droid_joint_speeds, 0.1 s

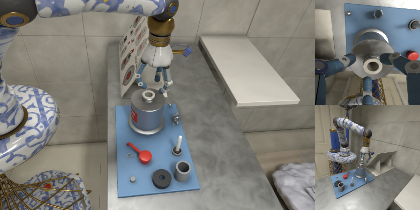R joints -119 -39 -115 90 -36 74 146, 514 -148 181, 0 1 -100, -73 -69 0, 47, tips 0 -31 146, 28 16 147, -27 16 146. Torso joints 542. Base. Camera 202 -632 644, 41 59 -69, 86 -49 9

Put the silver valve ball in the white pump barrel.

[-0.71, -0.51, -0.30, -0.68, -0.30, 0.10, 0.07, 0.67, 0.000, 0.000, 0.000, 0.000, 0.000, 0.000, 0.000, 0.000, 0.000, 0.001, 0.000, 0.000, 0.00]
